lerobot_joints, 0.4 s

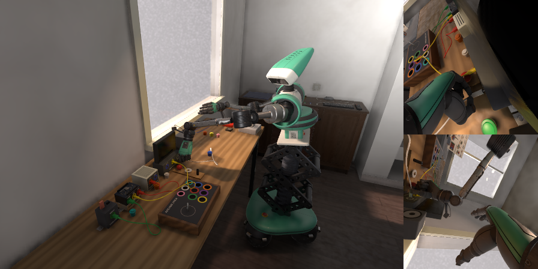R joints 68 5 -62 82 85 -13 -99, 569 260 278, 79 59 -14, -52 78 34, 96, tips 15 -12 123, 21 106 124, 4 106 125, -13 107 122, -28 104 102. L joints 106 57 -117 68 79 -75 113, 572 493 36, 10 -25 -96, 12 -96 26, 0, tips 16 -38 106, 19 -53 108, 7 -45 63, -10 -43 56, -22 -42 51. Torso joints 209. Base. Camera -34 1515 746, 39 -82 -41, -90 -43 0
{"right_j1.pos": 68.3, "right_j2.pos": 4.5, "right_j3.pos": -62.3, "right_j4.pos": 82.4, "right_j5.pos": 85.0, "right_j6.pos": -13.1, "right_j7.pos": -98.6, "right_grip.pos": 100, "right_thumb_x.pos": 15.0, "right_thumb_y.pos": -12.1, "right_thumb_z.pos": 123.0, "right_index_x.pos": 21.1, "right_index_y.pos": 105.7, "right_index_z.pos": 124.2, "right_middle_x.pos": 4.0, "right_middle_y.pos": 106.4, "right_middle_z.pos": 125.3, "right_ring_x.pos": -12.5, "right_ring_y.pos": 106.8, "right_ring_z.pos": 121.6, "right_little_x.pos": -28.1, "right_little_y.pos": 104.4, "right_little_z.pos": 102.2, "left_j1.pos": 105.5, "left_j2.pos": 57.3, "left_j3.pos": -116.7, "left_j4.pos": 67.8, "left_j5.pos": 78.9, "left_j6.pos": -75.3, "left_j7.pos": 113.0, "left_grip.pos": 0, "left_thumb_x.pos": 15.5, "left_thumb_y.pos": -38.4, "left_thumb_z.pos": 106.2, "left_index_x.pos": 18.9, "left_index_y.pos": -53.1, "left_index_z.pos": 108.2, "left_middle_x.pos": 6.7, "left_middle_y.pos": -44.9, "left_middle_z.pos": 63.2, "left_ring_x.pos": -10.3, "left_ring_y.pos": -42.8, "left_ring_z.pos": 56.1, "left_little_x.pos": -22.1, "left_little_y.pos": -41.8, "left_little_z.pos": 51.3, "t1.pos": 209.4, "forward.pos": 0.0, "left.pos": 0.0, "turn_left.pos": 0.0}

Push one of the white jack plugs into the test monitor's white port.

{"right_j1.pos": 68.2, "right_j2.pos": 4.3, "right_j3.pos": -62.1, "right_j4.pos": 81.9, "right_j5.pos": 86.2, "right_j6.pos": -13.2, "right_j7.pos": -100.0, "right_grip.pos": 100, "right_thumb_x.pos": 14.9, "right_thumb_y.pos": -12.0, "right_thumb_z.pos": 123.1, "right_index_x.pos": 21.1, "right_index_y.pos": 105.6, "right_index_z.pos": 124.3, "right_middle_x.pos": 3.9, "right_middle_y.pos": 106.3, "right_middle_z.pos": 125.3, "right_ring_x.pos": -12.6, "right_ring_y.pos": 106.7, "right_ring_z.pos": 121.6, "right_little_x.pos": -28.2, "right_little_y.pos": 104.3, "right_little_z.pos": 102.2, "left_j1.pos": 104.8, "left_j2.pos": 55.5, "left_j3.pos": -116.0, "left_j4.pos": 65.4, "left_j5.pos": 78.8, "left_j6.pos": -73.7, "left_j7.pos": 112.9, "left_grip.pos": 0, "left_thumb_x.pos": 20.5, "left_thumb_y.pos": -58.7, "left_thumb_z.pos": 92.2, "left_index_x.pos": 23.9, "left_index_y.pos": -33.8, "left_index_z.pos": 94.1, "left_middle_x.pos": 6.7, "left_middle_y.pos": -44.9, "left_middle_z.pos": 64.2, "left_ring_x.pos": -10.3, "left_ring_y.pos": -42.8, "left_ring_z.pos": 57.2, "left_little_x.pos": -21.8, "left_little_y.pos": -41.8, "left_little_z.pos": 51.3, "t1.pos": 209.4, "forward.pos": 0.0, "left.pos": 0.0, "turn_left.pos": 0.0}
